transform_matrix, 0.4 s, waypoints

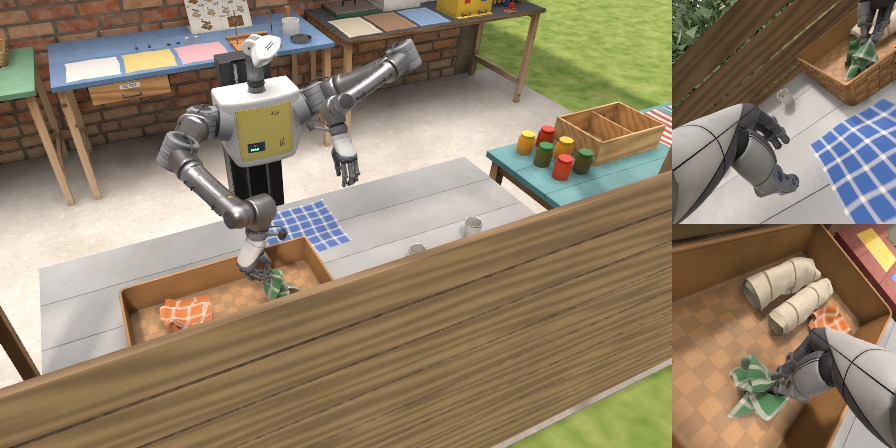R 753 -225 105, -11 41 -91, 23 -88 -42, 0, tips 17 42 135, 26 53 135, 6 54 136, -11 51 131. L 499 145 198, 0 0 -100, -100 0 0, 49, tips 13 -18 134, 25 -84 136, 7 -84 135, -11 -84 131. Base. Camera 1848 -509 1188, -71 33 -62, 42 91 0
right matrix: 0.966 0.233 -0.109 0.753 0.257 -0.876 0.408 -0.225 0.000 -0.422 -0.907 0.105; gripper: 0.000; thumb: 0.017 0.042 0.135; index: 0.026 0.053 0.135; middle: 0.006 0.054 0.136; ring: -0.011 0.051 0.131
left matrix: 0.002 -1.000 -0.004 0.499 -1.000 -0.002 0.001 0.145 -0.001 0.004 -1.000 0.198; gripper: 0.049; thumb: 0.013 -0.018 0.134; index: 0.025 -0.084 0.136; middle: 0.007 -0.084 0.135; ring: -0.011 -0.084 0.131
base: 0.000 0.000 0.000

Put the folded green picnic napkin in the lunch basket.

right matrix: 0.970 0.219 -0.103 0.741 0.242 -0.878 0.412 -0.242 0.000 -0.425 -0.905 0.096; thumb: 0.022 0.081 0.116; index: 0.019 0.033 0.125; middle: 0.005 0.043 0.130
left matrix: 0.002 -1.000 -0.004 0.499 -1.000 -0.002 0.002 0.145 -0.002 0.004 -1.000 0.198; middle: 0.006 -0.083 0.135
